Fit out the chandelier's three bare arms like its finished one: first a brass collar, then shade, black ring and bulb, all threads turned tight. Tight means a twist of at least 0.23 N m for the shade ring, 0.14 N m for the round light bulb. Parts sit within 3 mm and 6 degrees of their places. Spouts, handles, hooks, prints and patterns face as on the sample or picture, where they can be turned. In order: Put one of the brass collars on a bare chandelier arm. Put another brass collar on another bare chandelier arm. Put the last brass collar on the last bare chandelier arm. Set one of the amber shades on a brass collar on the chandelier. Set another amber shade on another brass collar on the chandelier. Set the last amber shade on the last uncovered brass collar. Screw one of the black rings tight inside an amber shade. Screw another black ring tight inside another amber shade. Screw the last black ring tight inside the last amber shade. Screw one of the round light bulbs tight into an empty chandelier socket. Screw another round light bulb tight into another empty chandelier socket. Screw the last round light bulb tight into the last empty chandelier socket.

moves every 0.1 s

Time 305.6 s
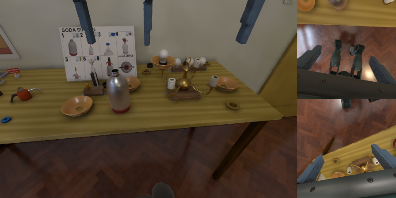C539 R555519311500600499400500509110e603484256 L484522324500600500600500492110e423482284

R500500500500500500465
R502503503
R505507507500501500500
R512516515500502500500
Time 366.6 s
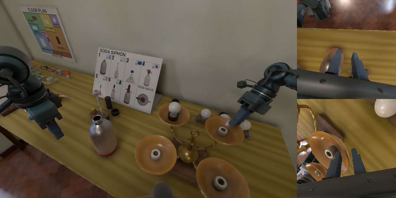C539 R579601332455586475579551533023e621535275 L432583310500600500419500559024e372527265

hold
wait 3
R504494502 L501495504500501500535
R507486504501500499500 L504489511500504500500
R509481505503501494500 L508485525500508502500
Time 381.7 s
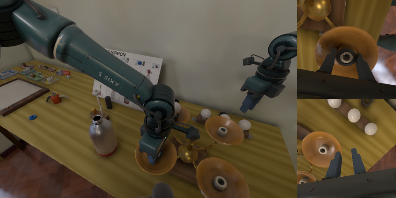C539 R586584336500600500592500539023e621519269 L506601303499600500452500412044e443505308

L500500500500503500500
L500501500500522500496
L500501500500545500500
L500501500500557500500
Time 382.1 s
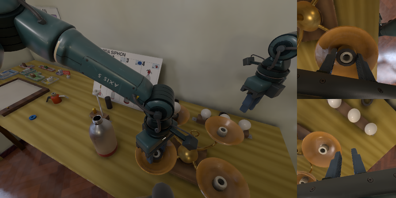C539 R586584336499600500592500539023e621519269 L506601303500600500420500440044e442507309

L500501501500560500500
L500501501500560500500
L500501501500560500500
L501501501500560500500
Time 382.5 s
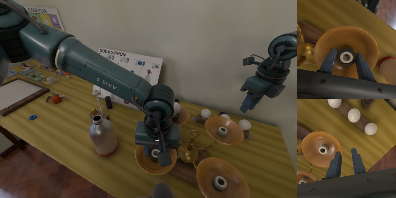C539 R586584336499600500592500539023e621519269 L506601303500600500403500523044e439513311

L501501501500560500500e497509503
L501501501500560500500
L501501501500560500500
L501501501500560500500
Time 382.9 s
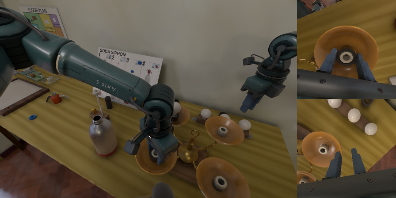C539 R586583336499600500592500539023e621519269 L506601303499600500455500589044e437517313

L501501500500560500500e499507502
L501501500500560500500
L501501500500561500500
L501501500500561500500
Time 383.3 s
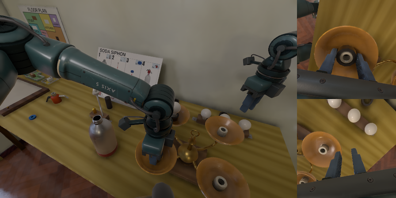C539 R586583336499600500592500539023e621519269 L506601303499600500541500591044e436521313

L501501500500560500500
L501501500500560500500e500504501
L501501499500560500500
L501501499500560500500
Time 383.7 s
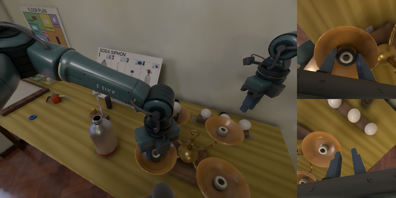C539 R586583336499600500592500539023e621519269 L506601304499600500596500528044e435523314

L501501499500560500500
L501501499500560500500
L500501499500560500500e499505501
L500501499500560500500
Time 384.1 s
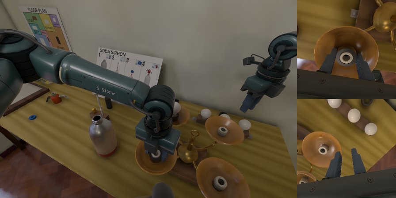C539 R586583336499600500592500539023e621519269 L506601304500600500583500444044e434526315

L500501499500561500500
L500501499500561500500
L500501499500557500500e501502500
L500501500500538500500
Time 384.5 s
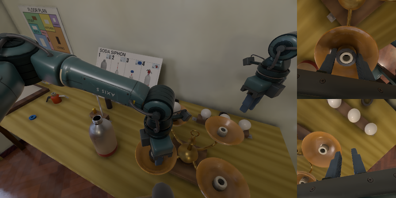C539 R586584336500600500592500539023e621519269 L506601303500600500522500403044e434528315

L500501500500516500500
hold
hold
L500501500500499500510
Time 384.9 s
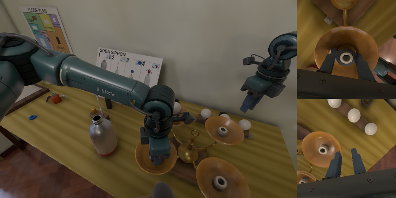C539 R586583336499600500592500539023e621519269 L506601303500600500508500400044e434528315

L500501500500499500509
hold
L500500500500500500500
L500500500500497500500
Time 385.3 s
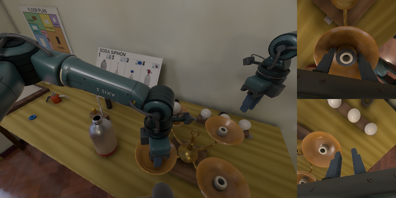C539 R586583336499600500592500539023e621519269 L506601303500600500509500400053e434528315

L500500500500478500500
L500500500500455500500
L500500500500442500500
L500500500500439500500e502493499
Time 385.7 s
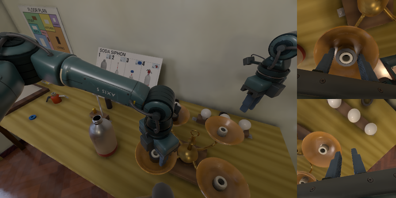C539 R586583336499600500592500539023e621519269 L506601303500600500567500426053e434528315

L500500500500438500500
L500499500500438500500
L500500500500439500500
L500500500500439500500e501494499
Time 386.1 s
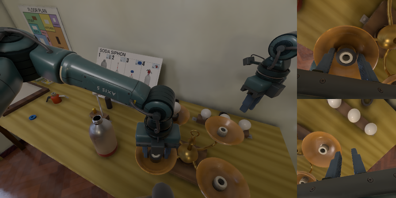C539 R586583336500600500592500539023e621519269 L506601303499600500600501495053e435526314

L500500500500439499500
L500500500500439499500
L500500500500439500500e503491498
L500500500500439500500
